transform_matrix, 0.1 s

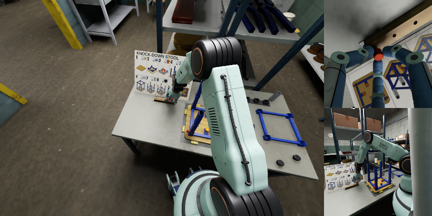R 570 0 59, 25 3 -97, 96 8 25, 18, tips 0 -16 147, 15 9 147, -15 8 147. Base. Camera 42 195 783, 54 -12 -84, -21 -98 0
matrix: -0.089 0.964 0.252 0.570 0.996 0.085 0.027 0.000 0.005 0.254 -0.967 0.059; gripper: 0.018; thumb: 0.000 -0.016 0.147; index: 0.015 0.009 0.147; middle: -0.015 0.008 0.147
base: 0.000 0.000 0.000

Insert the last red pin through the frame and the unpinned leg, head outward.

gripper: 0.000; thumb: 0.000 -0.005 0.141; index: -0.001 -0.001 0.138; middle: 0.001 -0.001 0.138
